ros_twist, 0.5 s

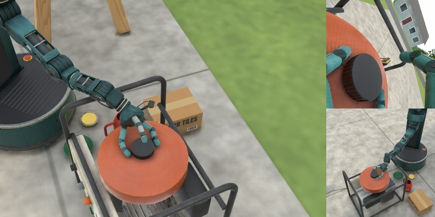R 835 -275 558, 71 -66 -24, -49 -72 49, 103, tips 0 -67 152, 41 24 152, -56 32 152. Camera 1221 -1034 1736, -25 61 -76, 92 39 1

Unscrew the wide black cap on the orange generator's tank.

twist: {linear: {x: -0.001, y: -0.001, z: -0.001}, angular: {x: 0.00, y: 0.00, z: -0.48}}
gripper: {position: 0.105}
thumb: {thumb_x: 0.000, thumb_y: 0.010, thumb_z: 0.000}
index: {index_x: 0.002, index_y: 0.002, index_z: 0.000}
middle: {middle_x: 0.003, middle_y: -0.003, middle_z: 0.000}
